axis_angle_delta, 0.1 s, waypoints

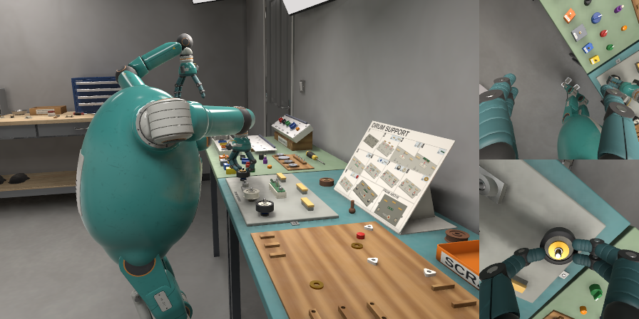R 390 235 44, 2 -4 -100, -46 89 -5, 36, tips 0 -27 130, 12 26 130, -12 26 130. L 249 542 348, 5 2 -100, 65 -76 2, 126, tips 0 75 145, 12 -74 147, -12 -74 147. Base. Camera -123 -1192 469, 32 92 -24, 94 -34 -2

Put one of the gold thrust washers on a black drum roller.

right position: 0.1 -0.2 1.9; rotation: 0.91 0.22 0.35 0.4; gripper: 3.7; thumb: 0.0 0.0 -0.1; index: 0.0 0.1 0.0; middle: 0.0 0.0 0.0
base: 0.0 0.0 0.0
